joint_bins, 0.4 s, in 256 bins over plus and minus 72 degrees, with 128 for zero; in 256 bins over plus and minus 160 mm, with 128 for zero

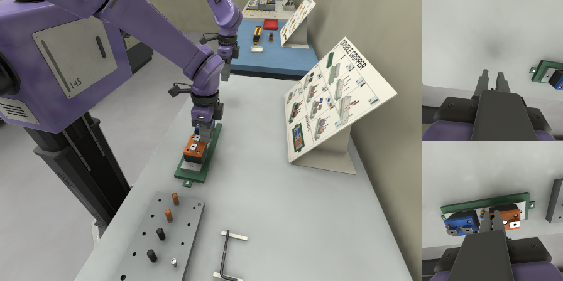R joints 131 -1 41 99 -25 -55 72, 447 5 87, 0 2 -100, 5 -100 -2, 8. L joints 160 26 -5 119 -21 -50 25, 428 341 122, 0 0 -100, 0 -100 0, 21. Torso joints 772. Base. Camera 580 -407 471, -20 71 -68, 96 27 0

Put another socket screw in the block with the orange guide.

128 128 128 128 128 128 129 55 128 128 128 128 128 128 128 57 128 128 128 128
